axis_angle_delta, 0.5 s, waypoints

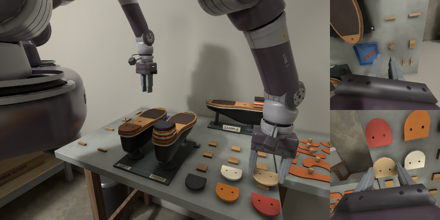R 548 -262 40, 0 1 -100, -53 85 1, 61. L 463 275 189, -1 0 -100, -23 97 0, 24. Base. Camera 107 -452 359, 50 80 -32, 85 -53 -1

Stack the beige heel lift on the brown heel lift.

right position: -6.9 7.8 11.7; rotation: 0.17 0.92 0.34 0.1; gripper: 5.1
left position: 0.0 0.0 0.0; rotation: -0.93 -0.37 0.05 0.1
